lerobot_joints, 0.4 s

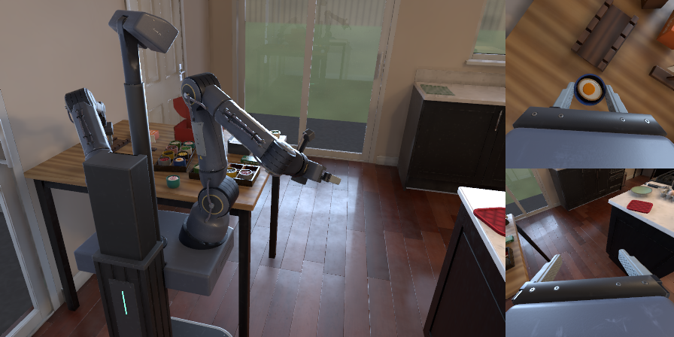R joints 91 -28 -29 120 60 76 72, 93 -511 278, 74 -46 -50, -53 -85 0, 110. L joints 32 38 -1 62 -18 44 2, 580 585 77, 38 22 -90, 50 -87 -1, 57. Torso joints 503. Base. Camera -914 -544 758, 88 21 -43, 24 -97 2
{"right_j1.pos": 91.0, "right_j2.pos": -27.8, "right_j3.pos": -28.8, "right_j4.pos": 119.7, "right_j5.pos": 59.6, "right_j6.pos": 75.8, "right_j7.pos": 71.7, "right_grip.pos": 100, "left_j1.pos": 32.0, "left_j2.pos": 38.1, "left_j3.pos": -1.2, "left_j4.pos": 61.8, "left_j5.pos": -18.4, "left_j6.pos": 43.9, "left_j7.pos": 2.0, "left_grip.pos": 52, "t1.pos": 503.3, "forward.pos": 0.0, "left.pos": 0.0, "turn_left.pos": 0.0}

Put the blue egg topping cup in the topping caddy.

{"right_j1.pos": 91.0, "right_j2.pos": -27.8, "right_j3.pos": -28.8, "right_j4.pos": 119.7, "right_j5.pos": 59.7, "right_j6.pos": 75.8, "right_j7.pos": 71.7, "right_grip.pos": 100, "left_j1.pos": 23.9, "left_j2.pos": 30.2, "left_j3.pos": -0.8, "left_j4.pos": 76.6, "left_j5.pos": -21.4, "left_j6.pos": 40.3, "left_j7.pos": 3.7, "left_grip.pos": 47, "t1.pos": 503.4, "forward.pos": 0.0, "left.pos": 0.2, "turn_left.pos": 0.0}
